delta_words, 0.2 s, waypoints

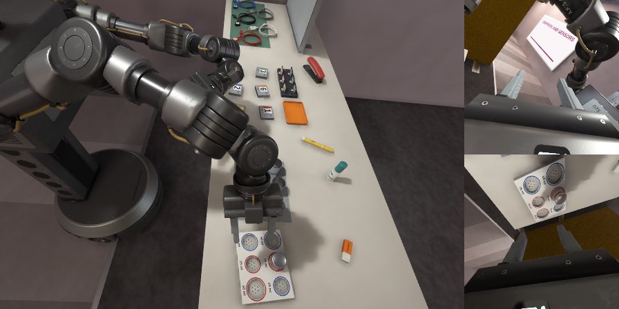R 91 479 115, 14 86 -49, 99 -15 2, 62. L -86 399 396, -54 -6 -84, -70 -51 49, 66. Camera 644, 8 83 56, 100 -9 0

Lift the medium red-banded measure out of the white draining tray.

R right 18 down 15 tipnear 3 ccw 8 tipleft 1 L right 33 down 3 near 5 tipnear 2 ccw 6 tipleft 9
